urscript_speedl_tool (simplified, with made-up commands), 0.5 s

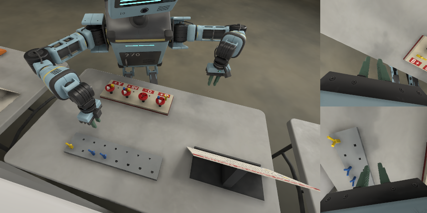R -276 669 409, 0 100 0, 26 0 96, 25. L 331 606 657, 1 100 0, -100 1 3, 21. Base. Camera 788, 4 79 62, 100 -6 0

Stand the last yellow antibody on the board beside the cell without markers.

right: speedl(in_tool([0.161, -0.193, 0.045, -0.01, 0.00, 0.00]), a=5)
right: rq_move(197)
left: speedl(in_tool([0.000, 0.000, 0.000, 0.00, 0.00, 0.00]), a=5)
left: rq_move(205)
set_base([0.000, 0.000, 0.000])
